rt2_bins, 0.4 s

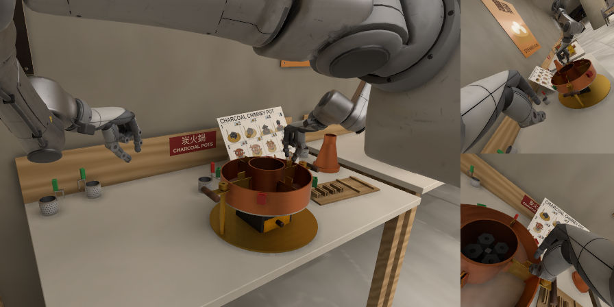R 545 -167 214, 13 0 -99, 99 -4 13, 6, tips 16 34 134, 17 66 135, 7 47 74, -11 43 68. L 547 360 319, 18 -38 -91, -38 82 -42, 8, tips 16 -33 134, 17 -67 136, 7 -47 80, -11 -43 71. Base. Camera -161 586 577, 76 -55 -34, -57 -82 3

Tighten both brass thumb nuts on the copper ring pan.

0 129 128 133 128 128 128 243 128 129 128 128 128 128 127 128 129 128 129 130 128 128 128 128 128 128 236 128 128 128 128 128 128 128 128 128 128 128 128 128 128 128
